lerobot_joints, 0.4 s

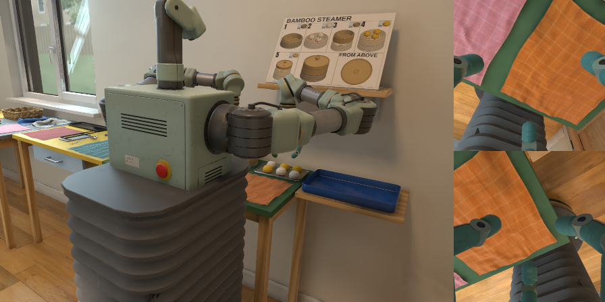R joints 92 29 -79 101 -131 126 -3, 491 -119 165, 0 0 -100, -86 -51 0, 60, tips 0 -40 146, 32 18 146, -32 19 146. L joints 105 29 -99 99 -111 105 6, 498 118 168, 0 0 -100, 87 -50 0, 103, tips 0 63 147, 50 -29 147, -50 -29 147. Torso joints 290. Base. Camera -543 -534 484, 81 52 -28, 55 -84 3
{"right_j1.pos": 91.6, "right_j2.pos": 29.1, "right_j3.pos": -79.3, "right_j4.pos": 100.8, "right_j5.pos": -131.4, "right_j6.pos": 126.2, "right_j7.pos": -3.0, "right_grip.pos": 42, "right_thumb_x.pos": 0.0, "right_thumb_y.pos": -39.6, "right_thumb_z.pos": 145.9, "right_index_x.pos": 32.4, "right_index_y.pos": 18.3, "right_index_z.pos": 145.7, "right_middle_x.pos": -32.3, "right_middle_y.pos": 18.6, "right_middle_z.pos": 145.6, "left_j1.pos": 104.9, "left_j2.pos": 28.6, "left_j3.pos": -98.5, "left_j4.pos": 98.8, "left_j5.pos": -110.7, "left_j6.pos": 105.1, "left_j7.pos": 5.7, "left_grip.pos": 73, "left_thumb_x.pos": 0.0, "left_thumb_y.pos": 63.4, "left_thumb_z.pos": 147.0, "left_index_x.pos": 50.0, "left_index_y.pos": -28.6, "left_index_z.pos": 146.9, "left_middle_x.pos": -50.0, "left_middle_y.pos": -29.1, "left_middle_z.pos": 146.9, "t1.pos": 289.8, "forward.pos": 0.0, "left.pos": 0.0, "turn_left.pos": 0.0}

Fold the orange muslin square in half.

{"right_j1.pos": 89.1, "right_j2.pos": 29.1, "right_j3.pos": -80.5, "right_j4.pos": 101.8, "right_j5.pos": -133.1, "right_j6.pos": 124.4, "right_j7.pos": -1.5, "right_grip.pos": 40, "right_thumb_x.pos": 0.0, "right_thumb_y.pos": -37.7, "right_thumb_z.pos": 146.2, "right_index_x.pos": 31.6, "right_index_y.pos": 18.7, "right_index_z.pos": 146.2, "right_middle_x.pos": -31.6, "right_middle_y.pos": 18.9, "right_middle_z.pos": 146.2, "left_j1.pos": 102.3, "left_j2.pos": 28.7, "left_j3.pos": -99.5, "left_j4.pos": 100.0, "left_j5.pos": -112.6, "left_j6.pos": 103.2, "left_j7.pos": 7.7, "left_grip.pos": 51, "left_thumb_x.pos": 0.0, "left_thumb_y.pos": 50.3, "left_thumb_z.pos": 147.0, "left_index_x.pos": 34.0, "left_index_y.pos": -19.7, "left_index_z.pos": 146.9, "left_middle_x.pos": -34.0, "left_middle_y.pos": -19.7, "left_middle_z.pos": 146.9, "t1.pos": 289.8, "forward.pos": 0.0, "left.pos": -0.1, "turn_left.pos": 0.0}
